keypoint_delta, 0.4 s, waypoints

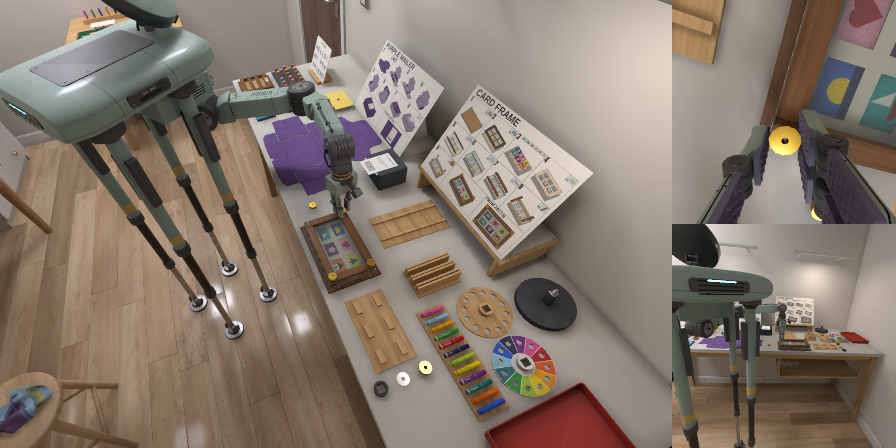R -15 859 771, 0 100 0, -79 0 -61, 23. Base. Camera 920, -3 77 63, 100 4 0

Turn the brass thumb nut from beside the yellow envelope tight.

R500500500493500525506500475 B500500500
